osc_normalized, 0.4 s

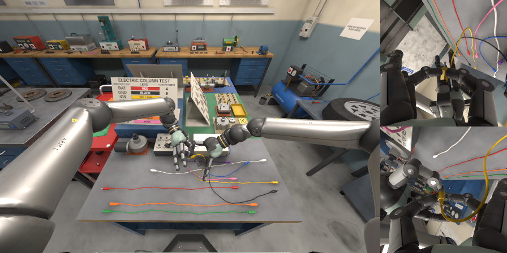R 459 -12 171, -17 82 -55, -70 -49 -51, 23, tips 0 -21 129, 23 101 131, 0 19 130, -23 102 129. L 458 -4 162, -71 -50 -50, 71 -51 -49, 4, tips 0 13 128, 23 -82 144, 0 -9 130, -23 -82 144. Base. Head 0 44. Camera 139 -1 688, 72 0 -70, 0 -100 0

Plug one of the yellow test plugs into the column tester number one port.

[0.002, 0.003, -0.005, 0.000, 0.000, 0.000, 0.64, 0.000, 0.000, 0.000, 0.000, 0.000, 0.000, 0.000, 0.000, 0.000, 0.000, 0.000, 0.000, -0.008, 0.001, -0.005, 0.000, 0.000, 0.000, 1.00, 0.000, 0.000, 0.000, 0.000, 0.000, 0.000, 0.000, 0.000, 0.000, 0.000, 0.000, 0.000, 0.000, 0.000, 0.000, 0.000, 0.000]
